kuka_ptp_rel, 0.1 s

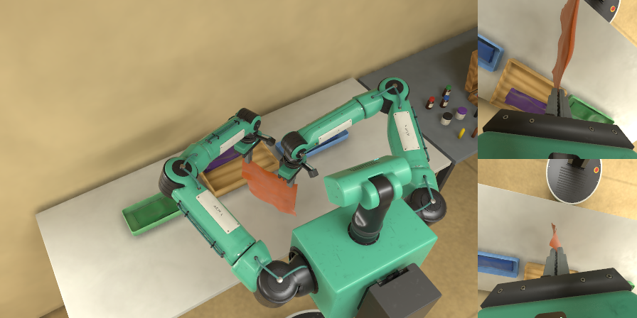R joints 106 26 -102 119 -80 79 66, 449 -45 283, 0 -1 -100, -42 91 -1, 2. L joints 106 18 -108 87 106 -78 -90, 622 37 283, 0 0 -100, -43 90 0, 2. Torso joints 754. Base. Camera -326 536 1566, 58 -28 -77, -46 -89 -2

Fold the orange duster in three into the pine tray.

R: PTP_REL {A1 0.39, A2 0.63, A3 -0.20, A4 -0.59, A5 0.40, A6 0.08, A7 -4.05}
R: GRIP(0.0)
L: PTP_REL {A1 0.31, A2 0.43, A3 -0.14, A4 0.09, A5 0.22, A6 -0.06, A7 2.29}
L: GRIP(0.0)
